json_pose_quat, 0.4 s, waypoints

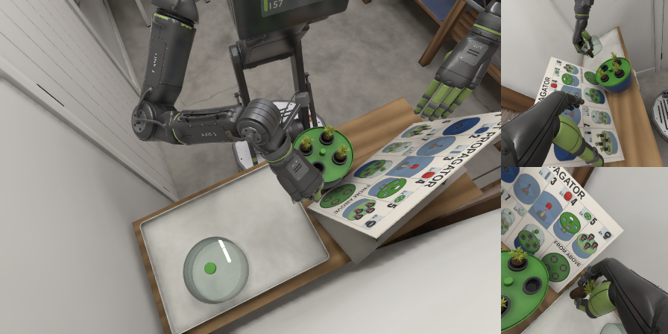R 475 -101 169, 0 0 -100, 85 52 0, 18, tips 15 28 124, 23 62 125, 7 62 125, -10 41 61, -21 40 55. L 363 249 218, 1 1 -100, -60 80 0, 96, tips 15 12 123, 21 -106 124, 4 -106 125, -13 -107 122, -28 -104 102. Base. Camera 654 -213 811, -38 2 -93, 27 96 -9
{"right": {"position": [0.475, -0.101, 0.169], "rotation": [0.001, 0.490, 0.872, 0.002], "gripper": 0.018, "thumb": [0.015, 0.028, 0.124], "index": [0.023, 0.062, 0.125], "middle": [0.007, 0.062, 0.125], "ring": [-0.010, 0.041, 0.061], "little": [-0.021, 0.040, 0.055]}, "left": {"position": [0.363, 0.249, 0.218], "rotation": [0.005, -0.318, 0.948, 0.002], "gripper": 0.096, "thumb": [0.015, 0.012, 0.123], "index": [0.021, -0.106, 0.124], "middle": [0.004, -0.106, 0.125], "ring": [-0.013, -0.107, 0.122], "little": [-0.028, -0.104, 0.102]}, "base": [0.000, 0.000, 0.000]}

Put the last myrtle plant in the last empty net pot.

{"right": {"position": [0.424, -0.037, 0.151], "rotation": [-0.002, 0.404, 0.915, 0.000], "gripper": 0.003, "thumb": [0.015, 0.034, 0.123], "index": [0.024, 0.059, 0.125], "middle": [0.006, 0.059, 0.125], "ring": [-0.010, 0.040, 0.061]}, "left": {"position": [0.363, 0.248, 0.218], "rotation": [0.004, -0.320, 0.947, 0.002]}, "base": [0.000, 0.000, -0.001]}
